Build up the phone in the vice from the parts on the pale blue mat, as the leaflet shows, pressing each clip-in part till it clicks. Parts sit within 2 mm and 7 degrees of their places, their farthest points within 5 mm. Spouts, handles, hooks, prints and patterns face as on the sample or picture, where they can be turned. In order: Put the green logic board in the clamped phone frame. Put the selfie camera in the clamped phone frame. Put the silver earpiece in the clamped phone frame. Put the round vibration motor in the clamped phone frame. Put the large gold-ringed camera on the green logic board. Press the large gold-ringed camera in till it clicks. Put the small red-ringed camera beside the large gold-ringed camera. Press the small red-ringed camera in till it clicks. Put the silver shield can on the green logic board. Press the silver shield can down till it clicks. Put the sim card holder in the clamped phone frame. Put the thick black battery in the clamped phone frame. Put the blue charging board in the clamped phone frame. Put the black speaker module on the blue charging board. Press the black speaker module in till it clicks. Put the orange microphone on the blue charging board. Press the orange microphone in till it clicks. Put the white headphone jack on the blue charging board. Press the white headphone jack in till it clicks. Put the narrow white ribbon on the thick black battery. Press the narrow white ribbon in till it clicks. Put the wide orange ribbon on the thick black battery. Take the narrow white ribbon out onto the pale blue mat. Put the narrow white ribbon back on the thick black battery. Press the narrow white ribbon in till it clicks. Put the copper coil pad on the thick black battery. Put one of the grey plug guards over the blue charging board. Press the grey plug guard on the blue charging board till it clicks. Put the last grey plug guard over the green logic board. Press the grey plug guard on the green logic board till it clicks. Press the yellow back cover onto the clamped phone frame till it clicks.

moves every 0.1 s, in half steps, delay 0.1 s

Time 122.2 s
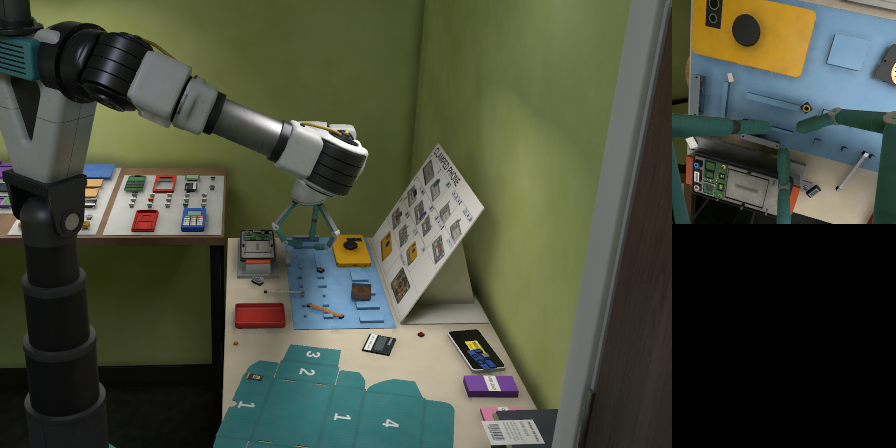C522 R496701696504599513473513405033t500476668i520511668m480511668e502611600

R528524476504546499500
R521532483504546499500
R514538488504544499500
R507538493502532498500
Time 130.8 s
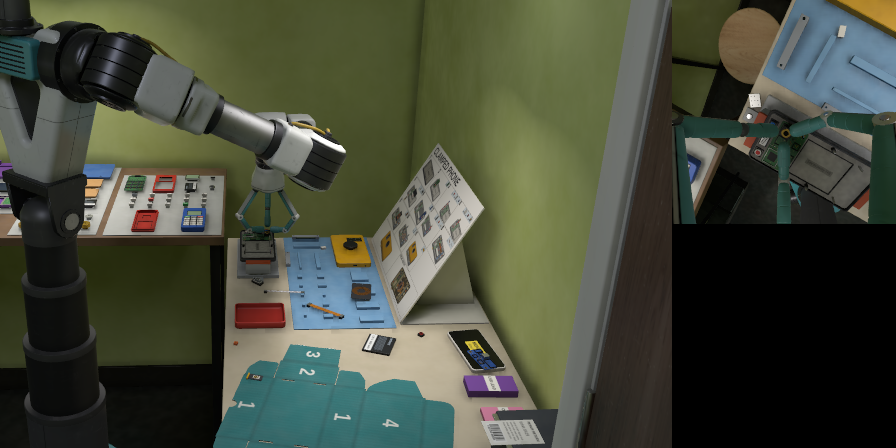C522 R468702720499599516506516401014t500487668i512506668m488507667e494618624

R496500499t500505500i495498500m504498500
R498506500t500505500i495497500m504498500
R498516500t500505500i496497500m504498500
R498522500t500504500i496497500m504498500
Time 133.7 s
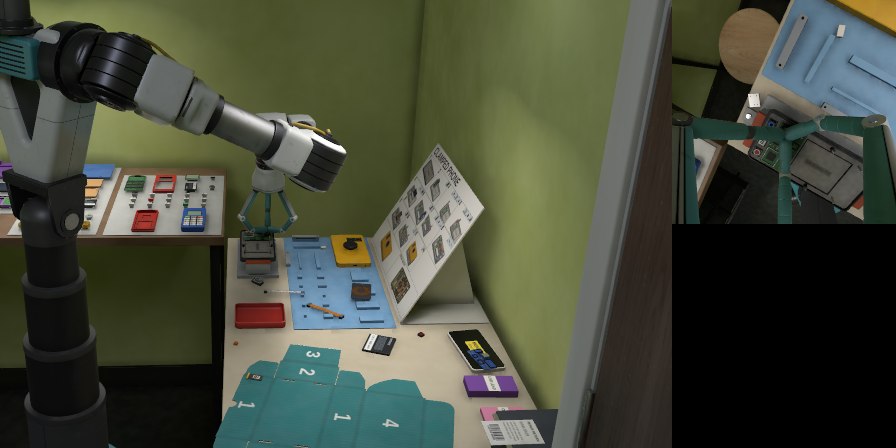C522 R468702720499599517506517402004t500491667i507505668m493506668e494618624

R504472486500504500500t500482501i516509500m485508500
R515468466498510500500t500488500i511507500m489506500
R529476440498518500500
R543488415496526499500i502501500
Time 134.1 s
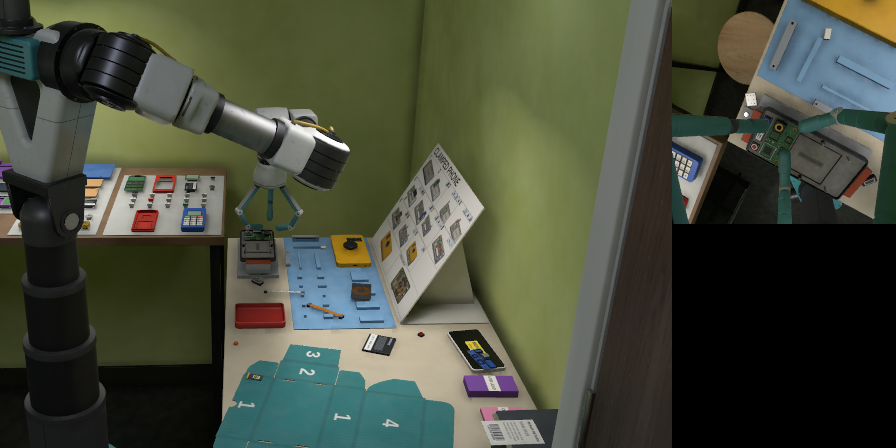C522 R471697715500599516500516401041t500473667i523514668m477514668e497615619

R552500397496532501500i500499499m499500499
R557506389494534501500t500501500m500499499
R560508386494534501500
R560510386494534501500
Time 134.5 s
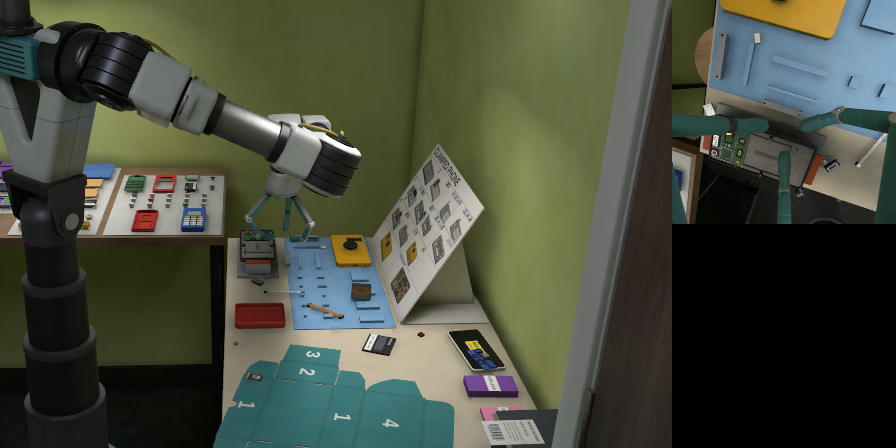C522 R482698696502599513480513403040t500474667i523513667m477514667e501612601

R560510386496536501500
R559510388496536501500
R561510388496536501500
R559510388494534501500
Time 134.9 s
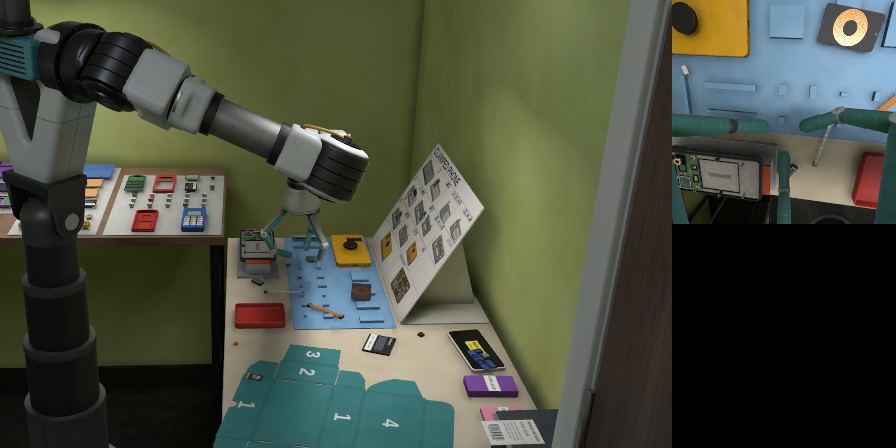C522 R493700675504599510459511409040t500474667i523513667m477514667e503606582

R560510386493534503500
R562508386495534503500
R562508386495536503500
R562508386496536501500
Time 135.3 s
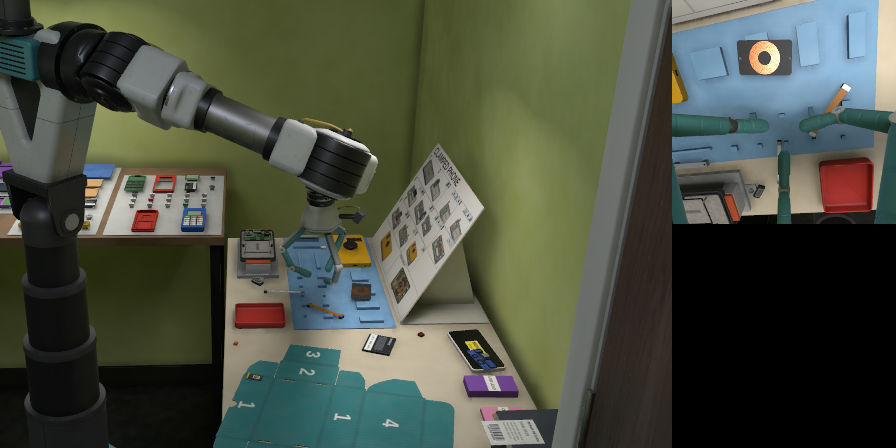C522 R505702654504600506440507420040t500474667i523513667m477514667e502598567

R562510386496536501500
R562510386495534503500
R563510388497534504500
R571510393497534504500
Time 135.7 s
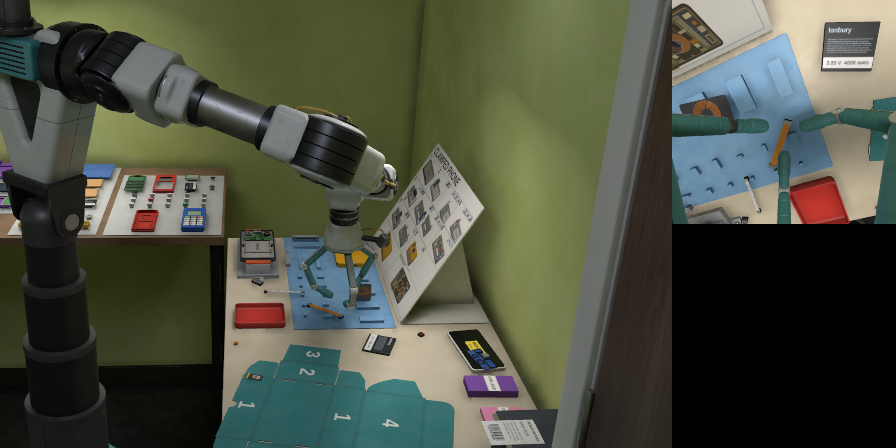C522 R516705634503600503424504435040t500474667i523513667m477514667e499588555

R583508405497536504500
R599508422497536504500
R609508448497532504500
R615508473498526502500
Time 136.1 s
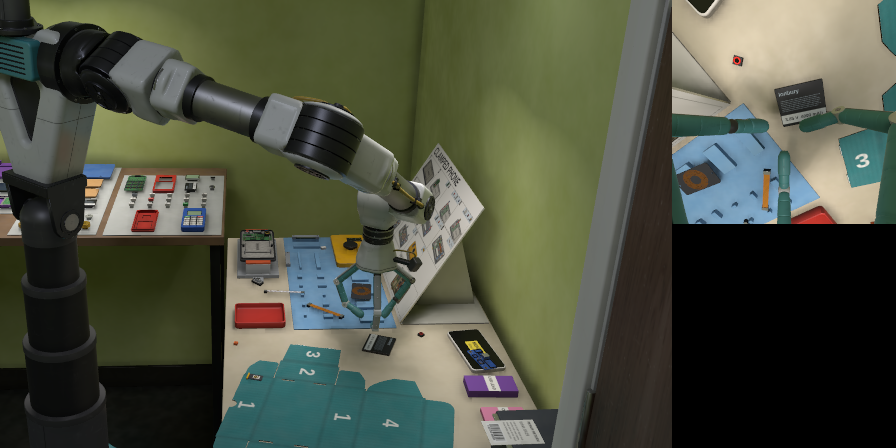C522 R534707619500600501412501453040t500474667i523513667m477514667e498585551

R601510503498518500500
R574516529e516550555
R545522539
R520526529
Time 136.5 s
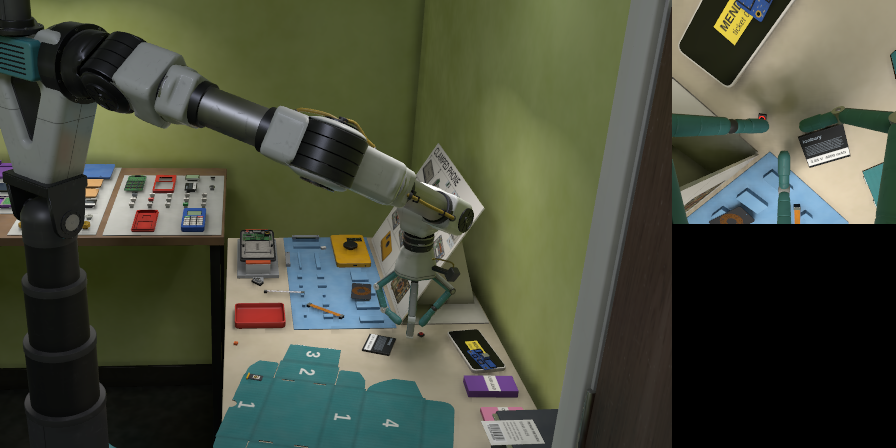C522 R549710621499600501408500461040t500474667i523513667m477514667e500593560

R504522511
hold
hold
hold
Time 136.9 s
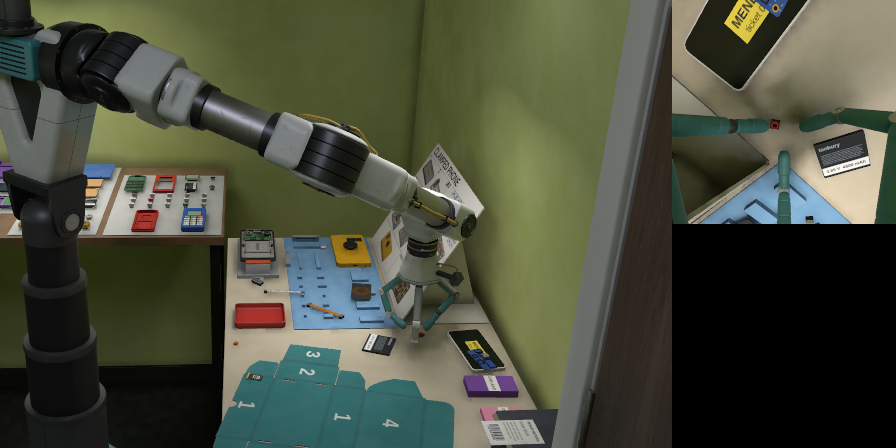C522 R550713623500600500408500460040t500474667i523513667m477514667e501595562

R498496502500500500500
hold
hold
R498504502
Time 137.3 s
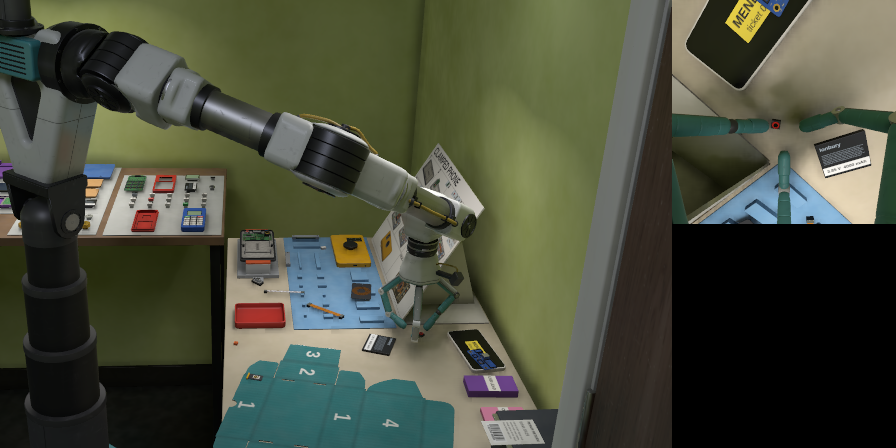C522 R550713623500600500408500460040t500474667i523513667m477514667e501595562

R498508502
R490510497
R483506489
R479502481
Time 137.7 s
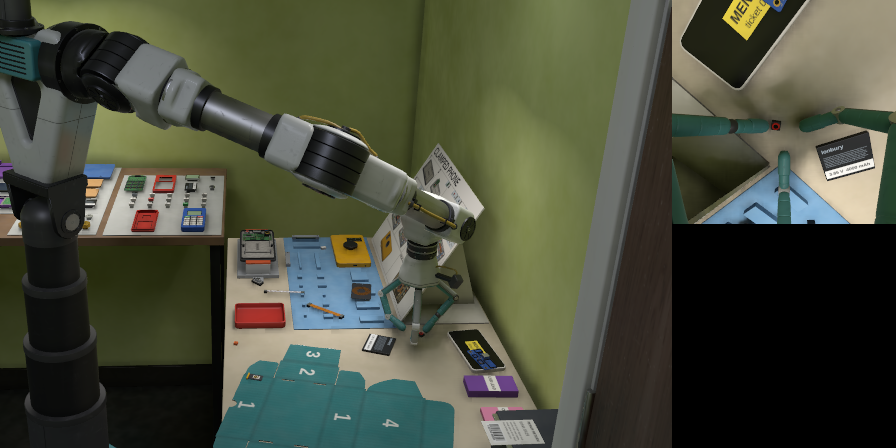C522 R549715623500600500408500460040t500474667i523513667m477514667e500596562

R475498478
R475496478
R475496480
R477498480
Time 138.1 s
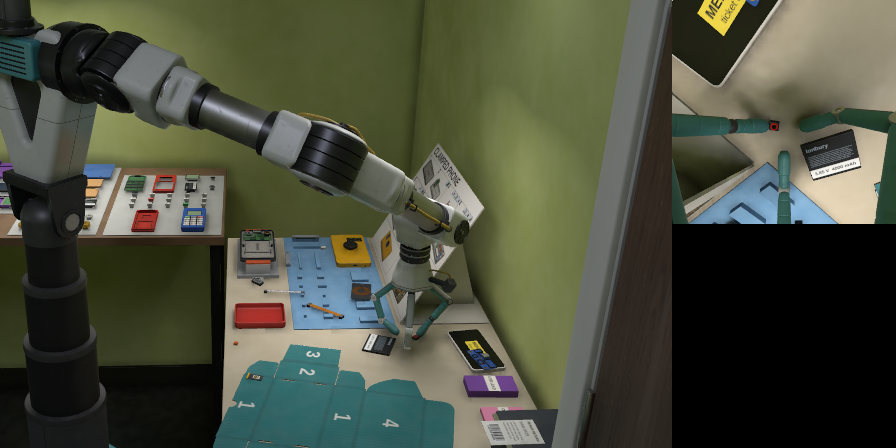C522 R545715619500600500408500460040t500474667i523513667m477514667e500593558

R480498485
hold
R492496497
hold
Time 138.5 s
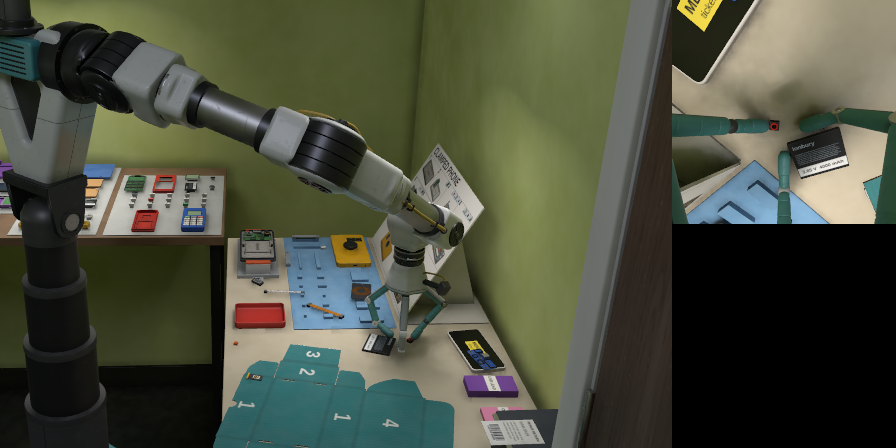C522 R543716617500600500408500460040t500474667i523513667m477514667e499592557

hold
hold
R498490500t500503500i498499500m502498500
R500484502500498500500t500503499i497498499m503498499
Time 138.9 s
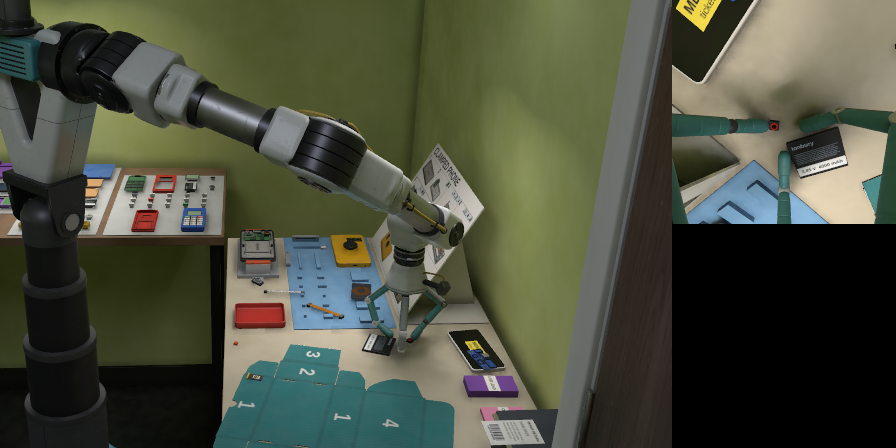C522 R543715617500600500408500460039t500475667i523513667m477513667e499592556

R502480502503488496500t500510495i488493494m512493494
R504482503505478495500t500502499i498499499m502499499
R508486503505468493500t500498502i502501502m498501502
R510492503507464491500
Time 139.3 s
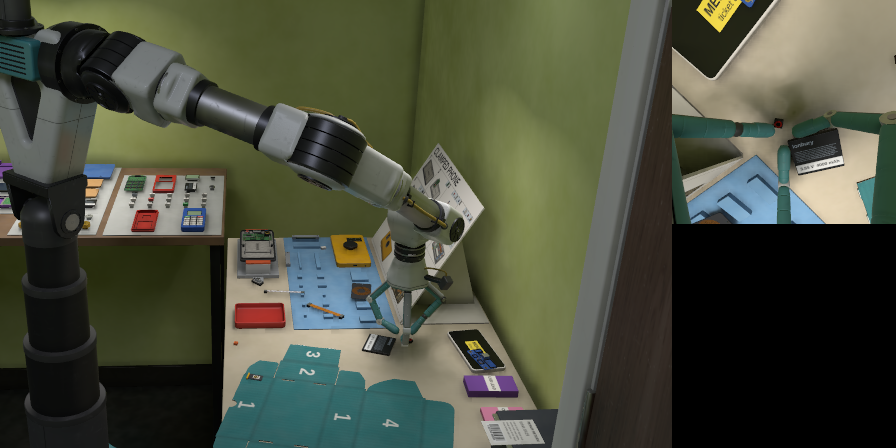C522 R544713617502600502413503450029t500479666i518510666m482510666e499589555

R512494504507460491500
R512496502507460491500
R510494501507462491500
R510496501505468491500
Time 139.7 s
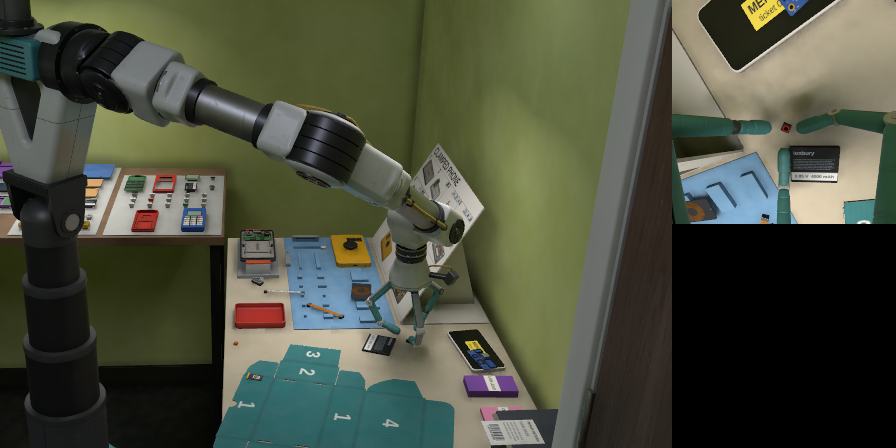C522 R547712618507599508428510431033t500477667i520511667m480511667e498588553

R504496501503480494500
R500498500503490496500
hold
hold
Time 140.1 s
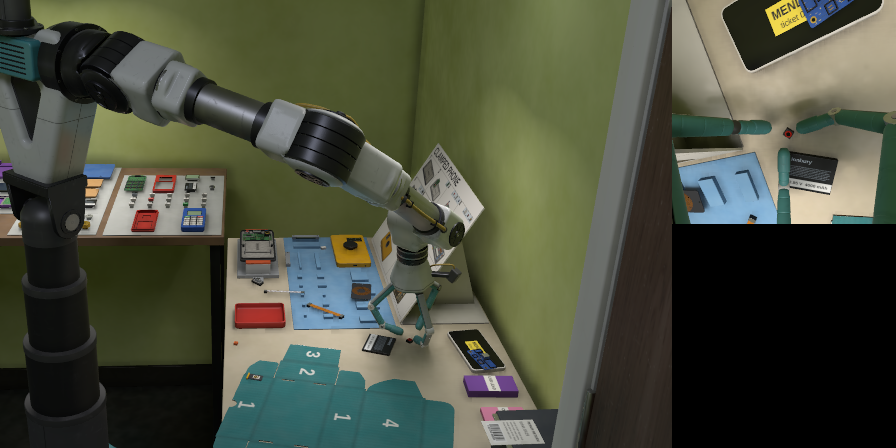C522 R549712618509599510436514425033t500477667i520511667m480511667e498587552

R496496501
hold
hold
R496496501
R496494501
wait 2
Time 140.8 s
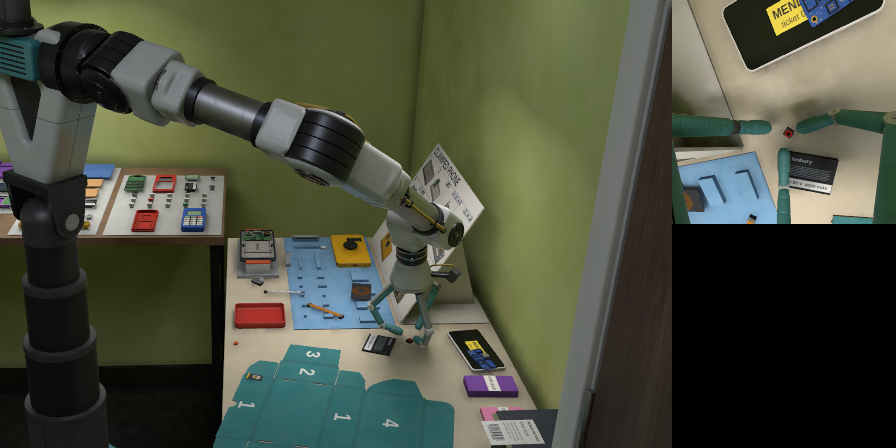C522 R548712619509599511436514425033t500477667i520511667m480511667e498587552

hold
R496500499t500502500i498499500m502499500
R496504499500502500500t500503499i497498499m503498499
R496512499500504502500t500510495i488493494m512493494
R498516500500506500500t500502499i498499499m503499499
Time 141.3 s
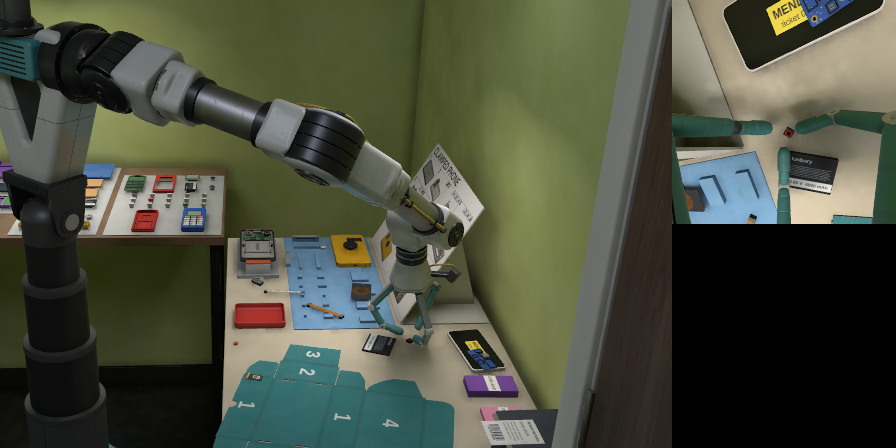C522 R548713618509599511435514425027t500480666i517510666m483510667e498588553

R498514502t500508497i491495496m509495496
R498510502t500496504i505503504m495503504
R498502502498502500500t500496503
R498500500i506504504m494504504
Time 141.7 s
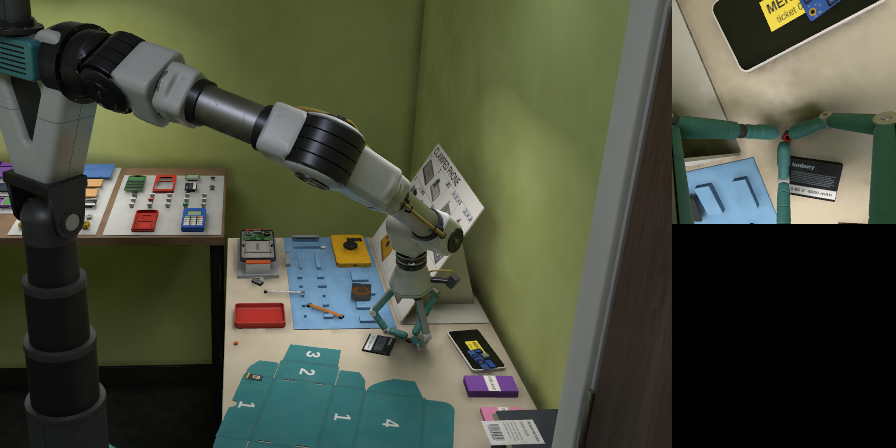C522 R548715619509599510433513427018t500484666i513507666m487507666e498590554

Rm498502501
Rm498501501
R496498499
Rt500503500i498499500m502499500
Rt500505500i496498500m504498500
Rt500505500
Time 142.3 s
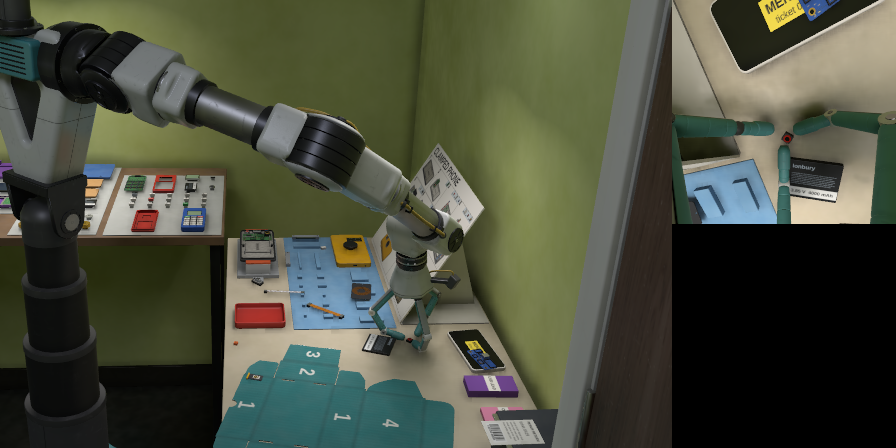C522 R548716619509599509433513427023t500482667i515509667m484509667e498590554

Rt500505500i496498500m504498500
Rt500505500i496498500m504498500
Rt500501500i500499500m500499500
Rt500501499i498498499m502499499
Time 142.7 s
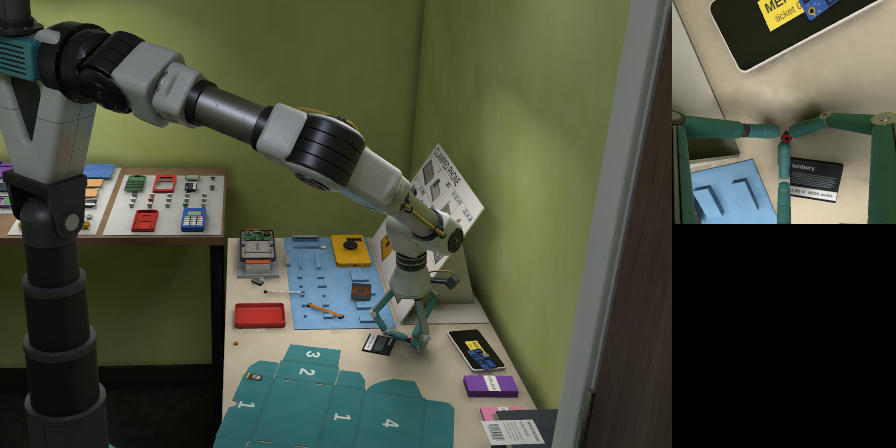C522 R548716619509599509433513427011t500489667i511506667m489506667e498590554

Rt500501498i497498498m503499498
Rt500503498i496498498m504498498
hold
Rt500501500
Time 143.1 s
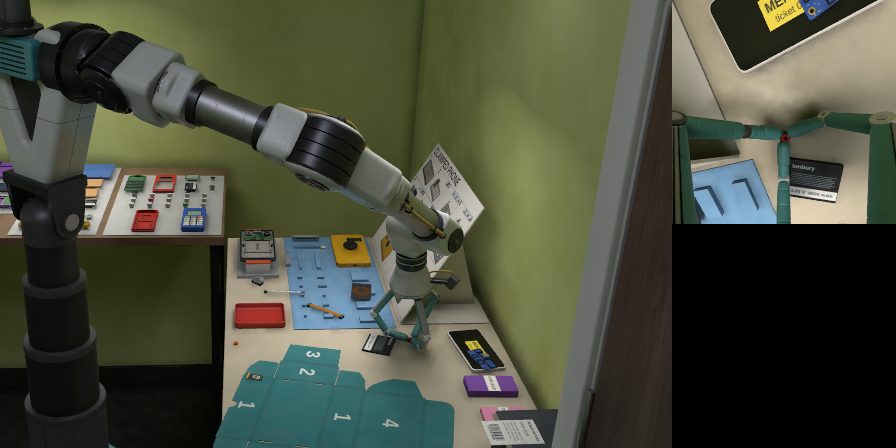C522 R548716619509599509433513427009t500491665i511505667m489505667e498590554

hold
hold
hold
R496486499
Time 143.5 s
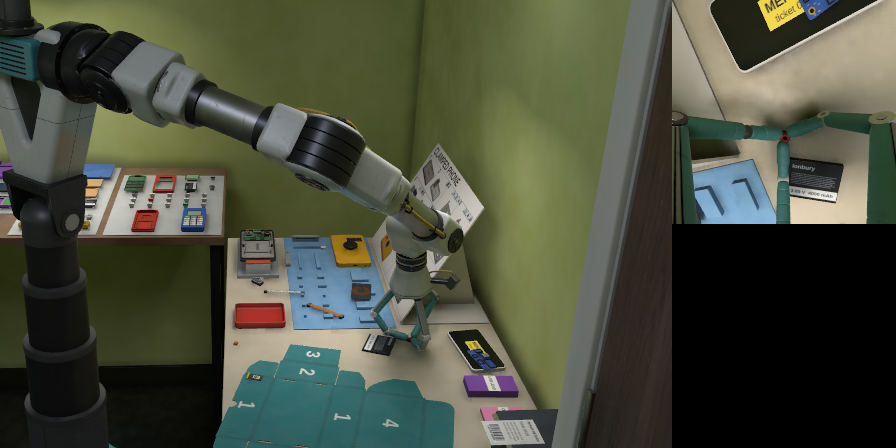C522 R548716619509599509433513427009t500491666i511505667m489505667e498590554

R494476497
R486464486
R474462472
R450468470502496500500
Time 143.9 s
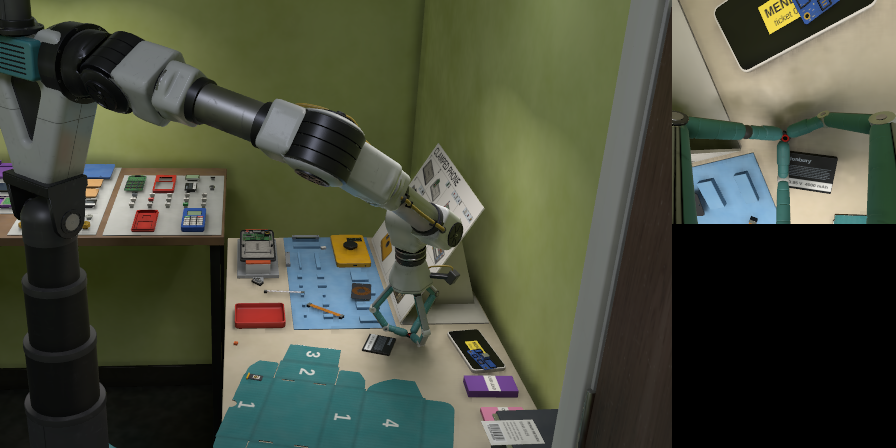C522 R547711616509599509433513427009t500491666i511505667m489505667e498585551

R428478479502490500500
R417486502500478500500
R418490524500466500500
R423492541500458502500
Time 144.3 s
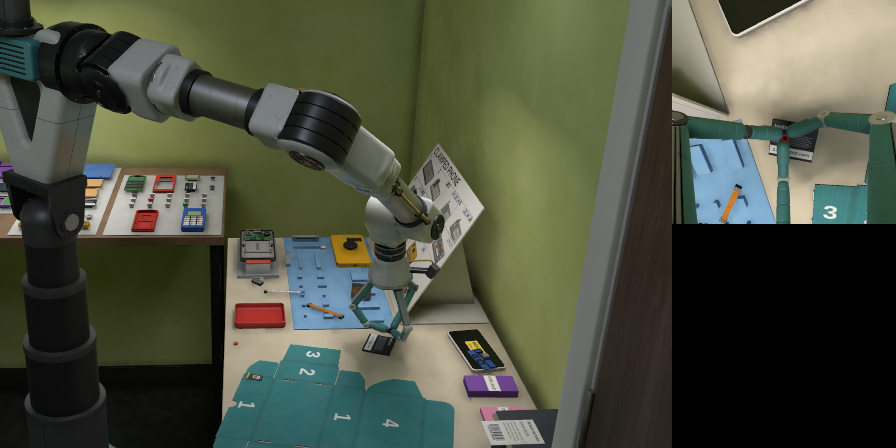C522 R534708616508599511442514420009t500491666i511505667m489505667e496578547

R428492550500456502500
R433490557500454502500
R438490561500454500500
R444490566500456500500
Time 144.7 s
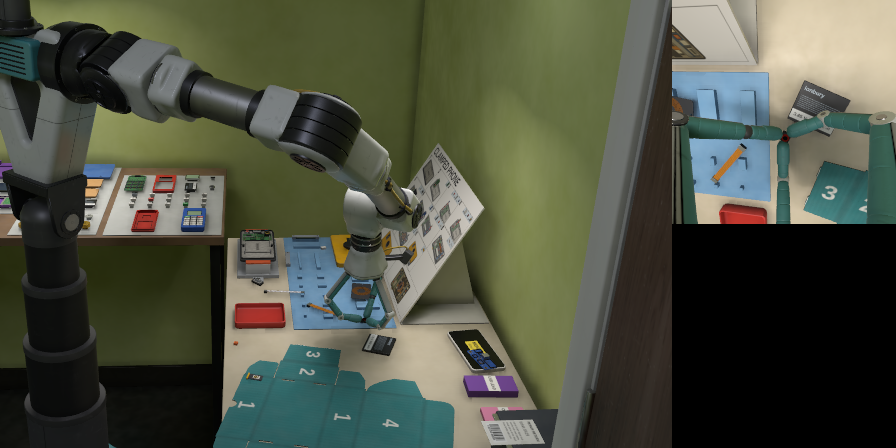C522 R522707625504599512467513407009t500491666i511505667m489505667e497581548

R447490571500456500500m504499499
R451488573500456500500
R451488571500456500500
R453488574500456500500
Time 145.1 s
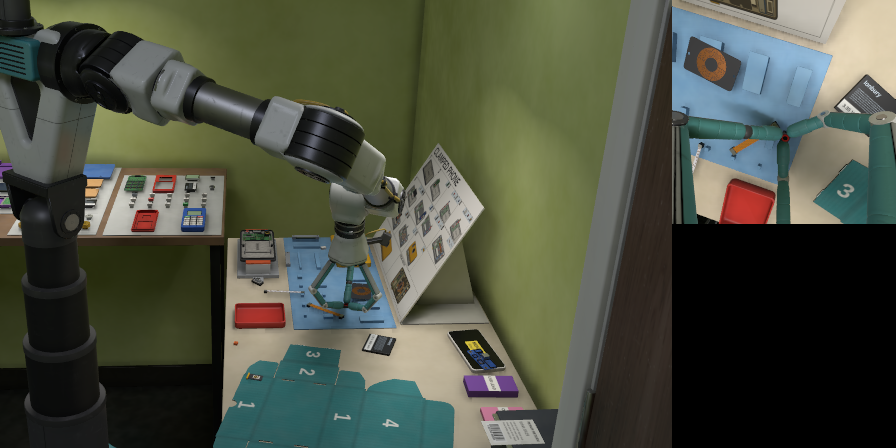C522 R513706638501599513494513401009t500491666i511505667m489505667e498588553

R453488574500456500500
R453490574500456500500e512538544
R453490572500456500500e513534550
R455490572500456500500i496500499
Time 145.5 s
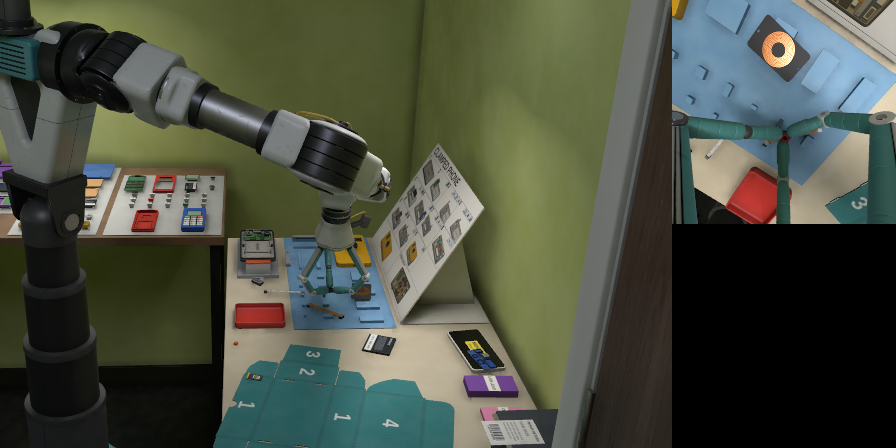C522 R504704651497599513521513403009t500491666i511504667m489505667e501595562

R453488574500456500500
R453488574502454500500
R453488574502454500500
R453490572500456498500
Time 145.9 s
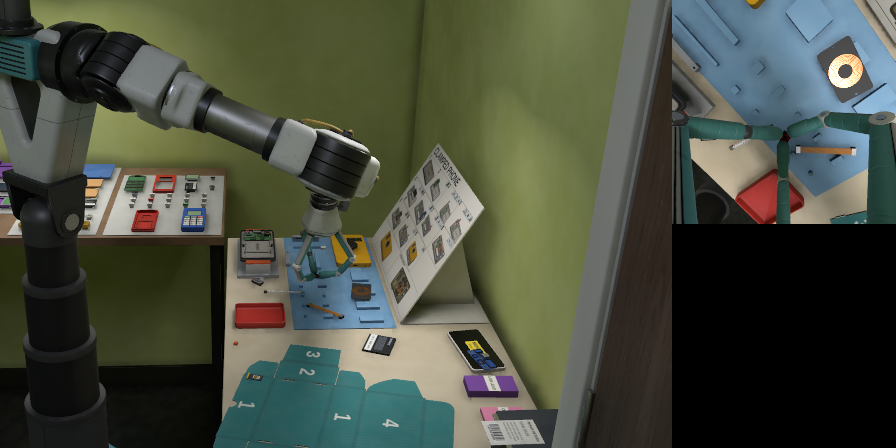C522 R496703665493599512547514413009t500491666i511505667m489505667e502602572

R453490574500456498500
R453490574500456498500
R453488574500456500500
R453488574500456500500
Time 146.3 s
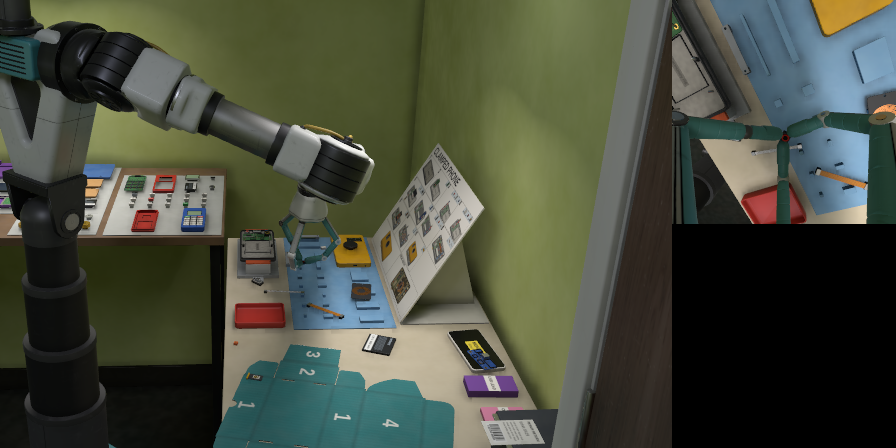C522 R488701678491599510569513429009t500491666i511505667m489505667e503608585

R453490574500456500500
R453490574500456500500
R453490574500456500500
R453488574500456500500
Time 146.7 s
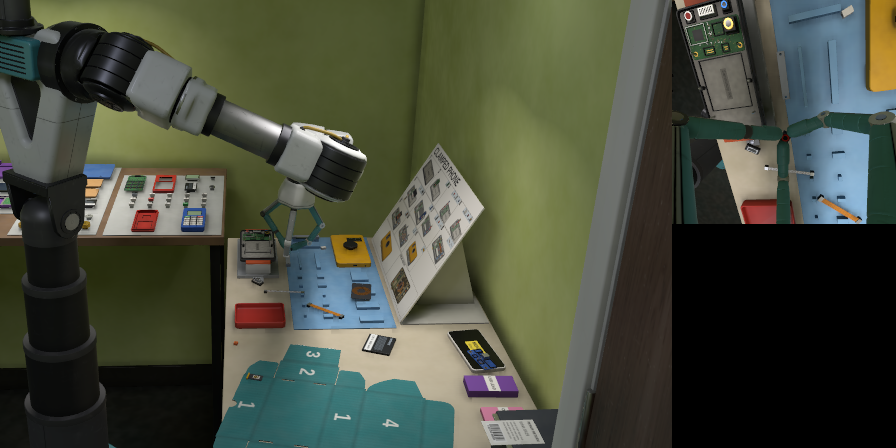C522 R480700691488599506586513451009t500491666i511505667m489505667e501612600

R453488572500456498500
R453488574502456498500
R453488574502456498500
R451492573500454500500
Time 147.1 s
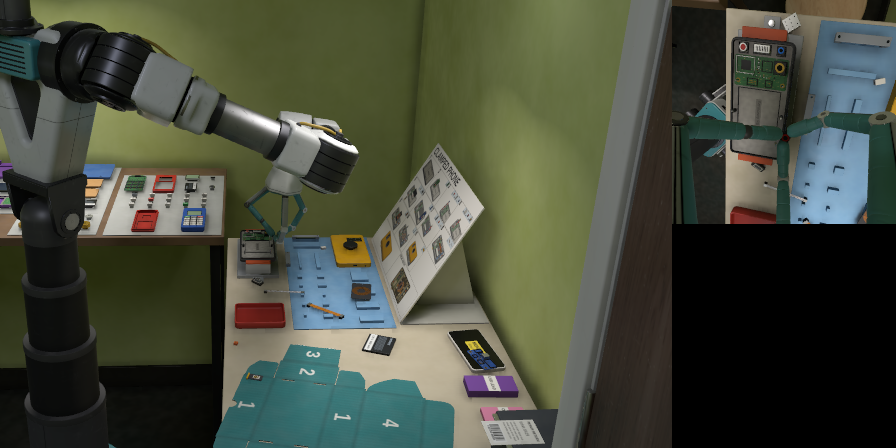C522 R472698704487599503596513477009t500491666i511505667m489505667e498614616

R451496571500456500500
R456506566500458500500
R461516557500462500500
R474524537502474500500
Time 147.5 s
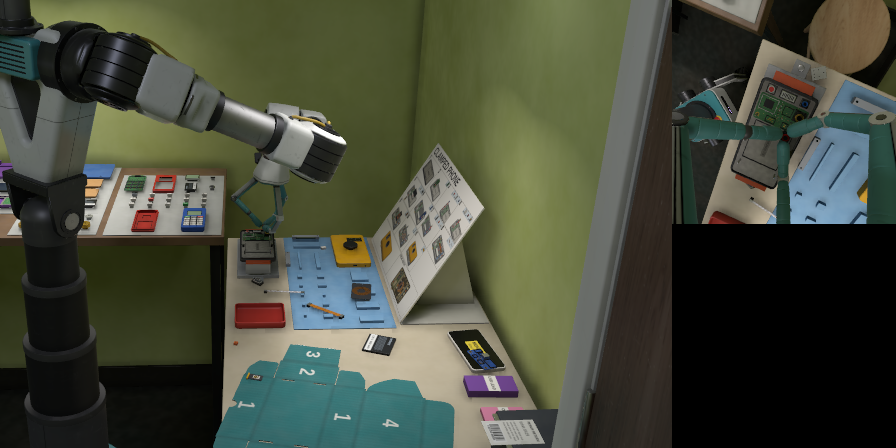C522 R464699716487599499599513503009t500491666i511505667m489505667e493615631

R487524518502486498500
R495518503
hold
hold
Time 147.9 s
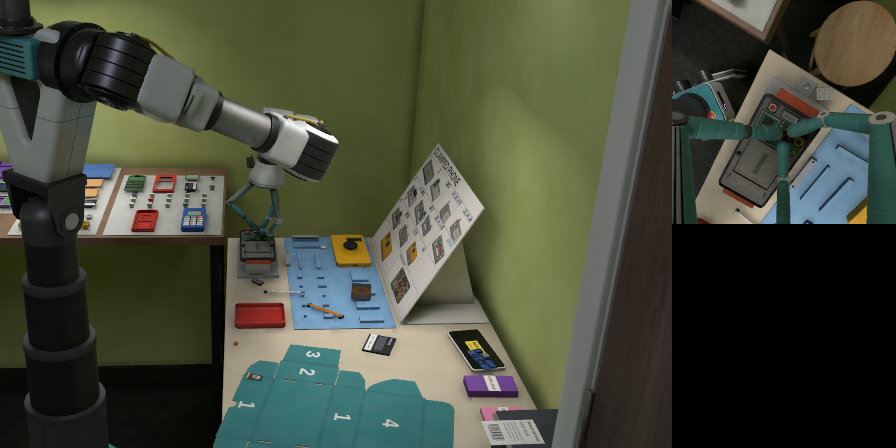C522 R462703719487599499599513509009t500491666i511505667m489505667e491617634

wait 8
R498498500
hold
R498498498
hold
hold
R498500500500502500500
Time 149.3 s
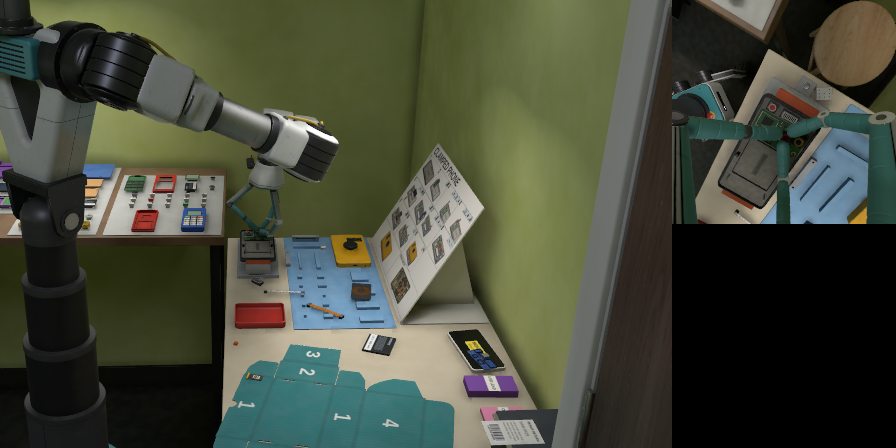C522 R463703719487599499599513509009t500491666i511505667m489505667e491617633

R498500500498504500500
R498500500498506500500
R498500500498506500500
hold
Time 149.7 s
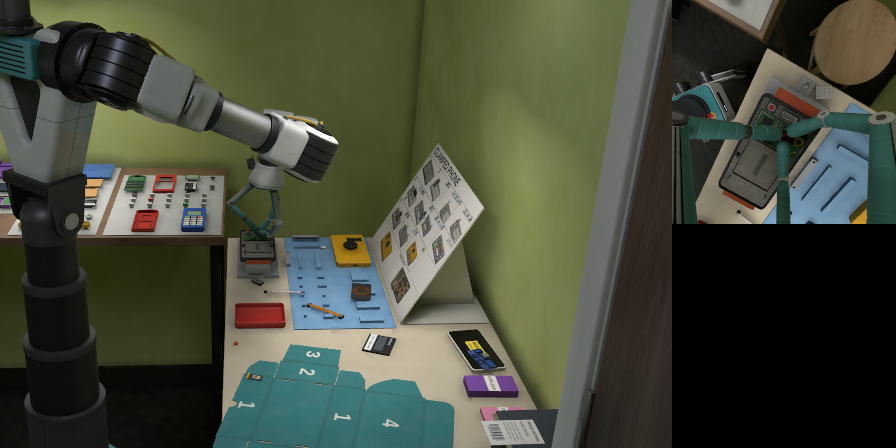C522 R463703719487599499599513507009t500491666i511505667m489505667e491617634

hold
R496500499
R496502499
hold
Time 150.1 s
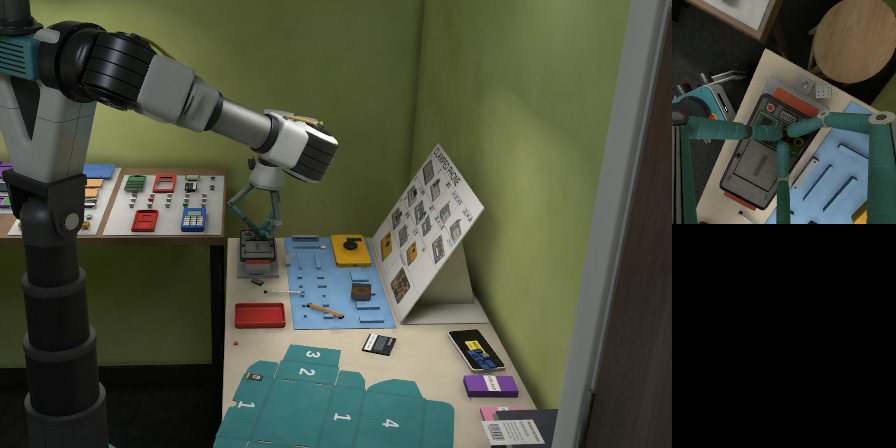C522 R463704719487599499599513505009t500491666i511505667m489505667e491617634

R498502500
hold
hold
hold
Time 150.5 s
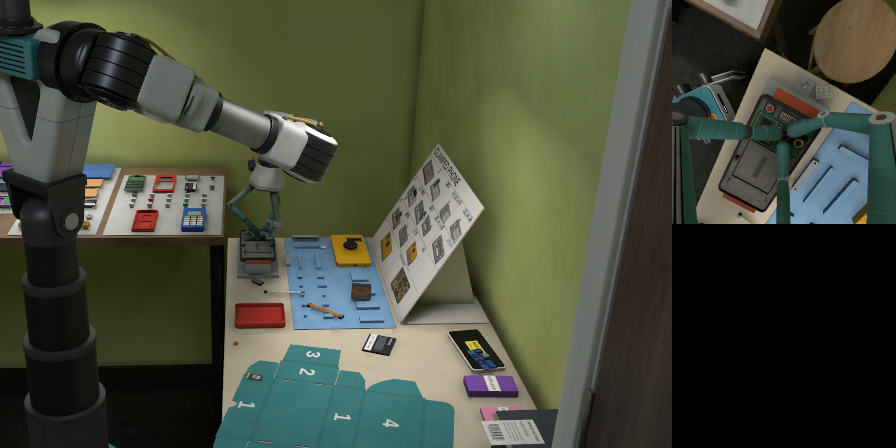C522 R463705719487599499599513505009t500491666i511505667m489505667e490617634

hold
R496496499t500499501i498500499m502500499
Rt500495501i501502500m499502500
Rt500493501i503503500m497503500
R496494499t500494501i504503500
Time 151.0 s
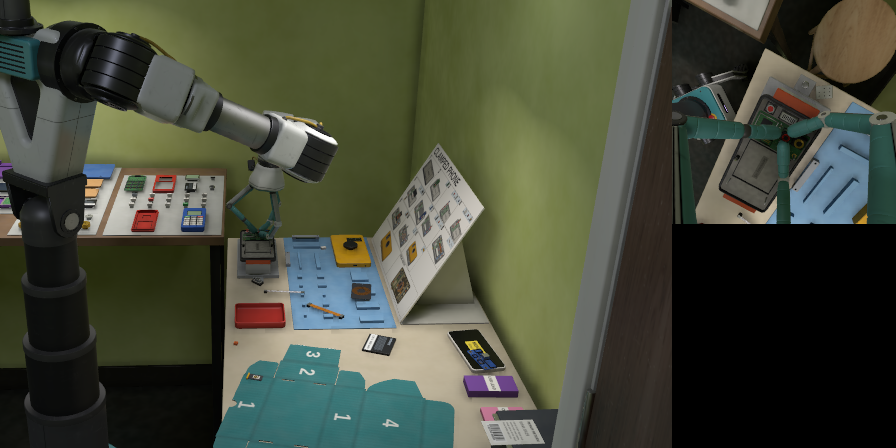C522 R462704719487599499599513506015t500486667i512507667m488507667e490617634

R496490499
R498488500
R498486500
hold
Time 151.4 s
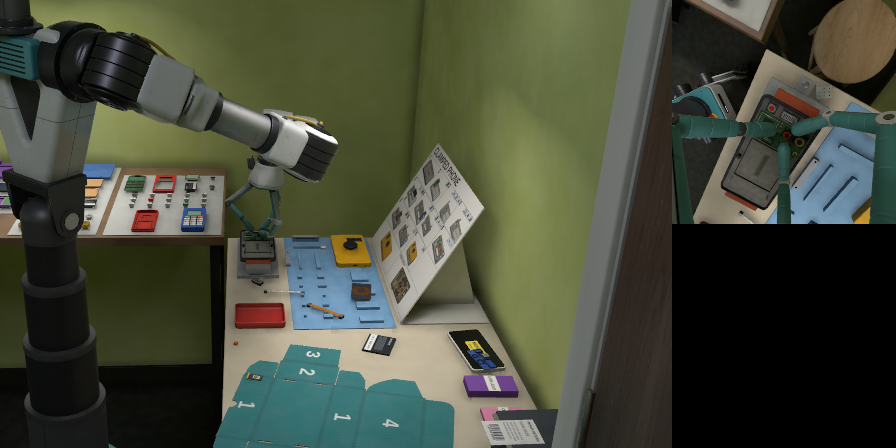C522 R462703719487599499599513506020t500483667i515508667m486508667e491617634

Ri499500500
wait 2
Rt500505500i496498500m504498500
R498498498
Rt500505500i496498500m504498500
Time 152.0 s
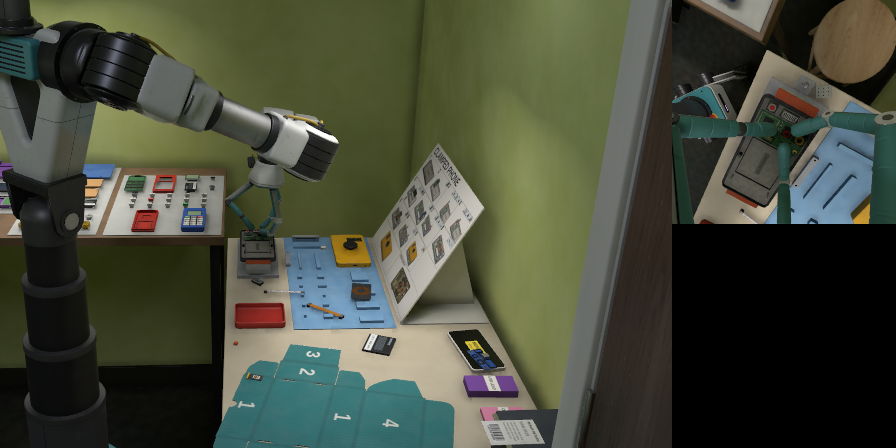C522 R462702719487599499599513505015t500486667i512507667m488507667e491616634

Rt500505500i496498500m504498500
R498498500t500505500i496498500m504497500
Rt500505500i496497500m504497500
Rt500505500i496497500m504497500
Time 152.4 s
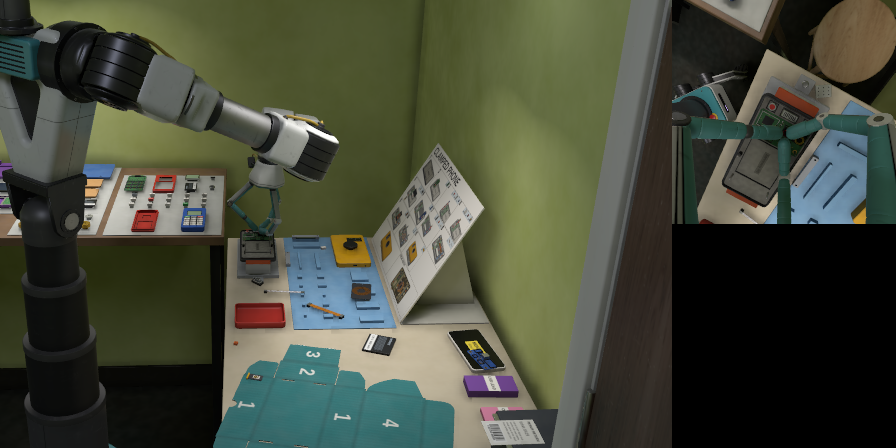C522 R463703718487599499599513505003t500493667i507505667m493504667e491616634

Rt500504500i496497500m504498500
Rt500502499i499499499m502499499
Rt500504498i496498498m504498498
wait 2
R498500500t500503498
R498508500
R498516500
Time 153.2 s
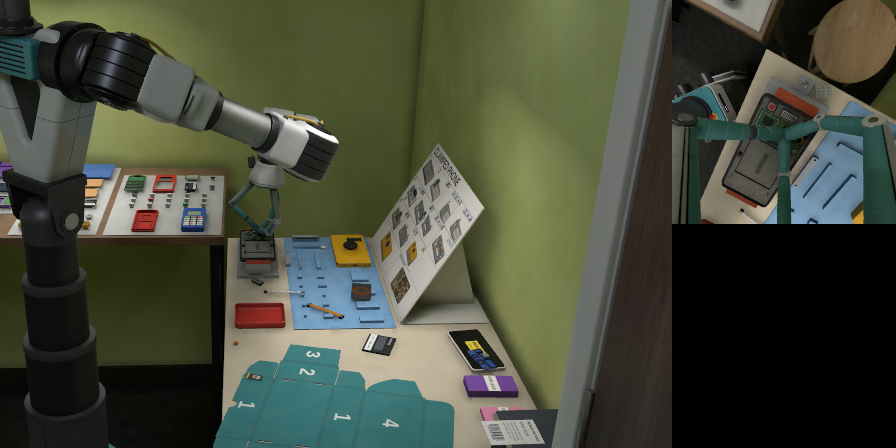C522 R463703719487599499599513505000t500496668i505504668m495503668e491617634

R496522499
R496526497t500505497i494496497m506497497
R496528497t500506497i494496497m507496497
R496528497t500506497i493495497m508496497
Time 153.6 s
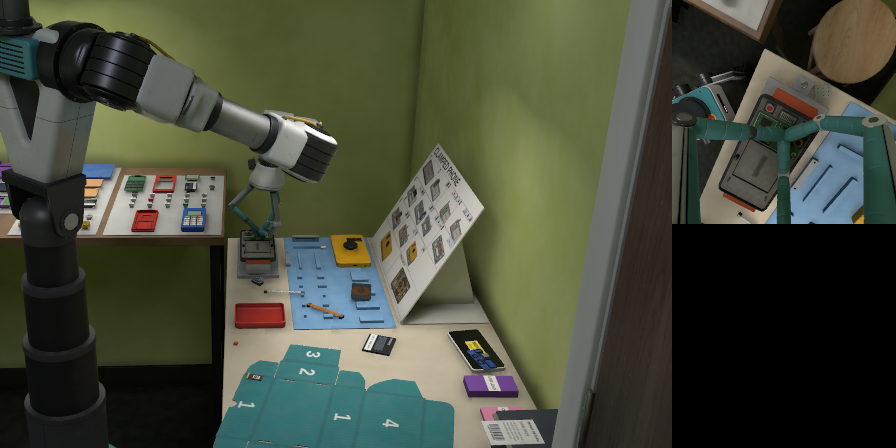C522 R463704719487599499599513505000t500495667i505504666m494503666e490617634

Rt500507497
R498522498t500507497i492494497m509495497
R498512498
R496500497t500508496i491493496m511494496
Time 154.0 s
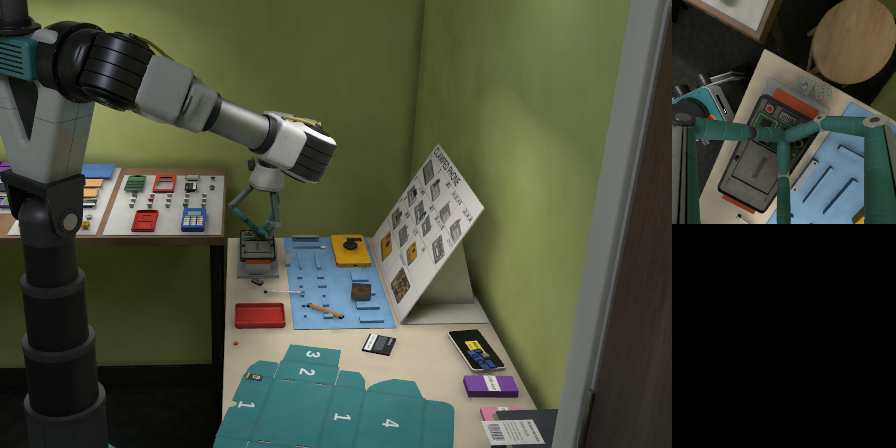C522 R463704719487599500599513506000t500496666i505504665m494503665e490617634

R496486497
R496480497t500510495i489493495m512494495
Rm512494494
Rt500510494i488493493m513494493
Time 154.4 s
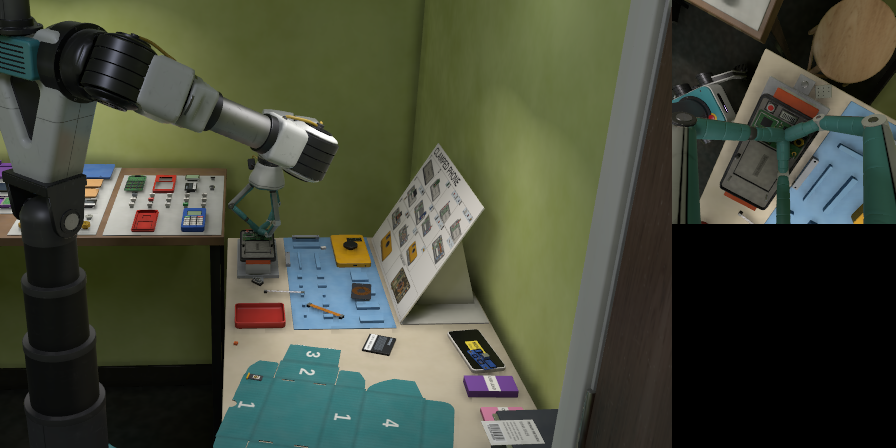C522 R463703719487599499599513506000t500496667i505503667m495502667e491616634

Ri487492492m514493492
Rt500511493i487492491m514493491
Ri486491491m515492491
R498494500500502498500t500509494i488493492m513494492
R500486502501502496500t500499497i498498496m503499496
